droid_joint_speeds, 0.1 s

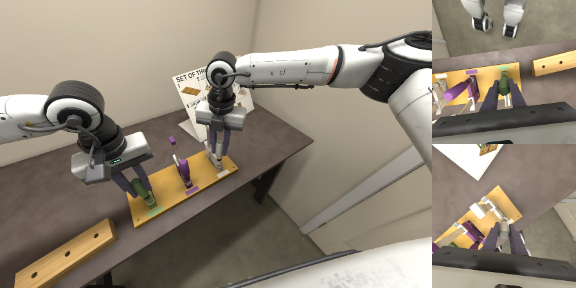R joints 102 28 -101 94 -80 83 93, 475 -105 958, 1 0 -100, -47 -88 -1, 27. L joints 97 40 -93 118 -85 89 -83, 387 140 956, 1 0 -100, -34 94 0, 27. Torso joints 366. Base. Camera 148 -18 1336, 68 -16 -72, -22 -97 0

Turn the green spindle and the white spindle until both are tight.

[0.01, 0.00, -0.02, 0.02, 0.00, -0.02, 0.51, 0.70, -0.03, -0.01, 0.02, 0.00, -0.01, 0.02, -0.46, 0.69, 0.000, 0.000, 0.000, 0.00]
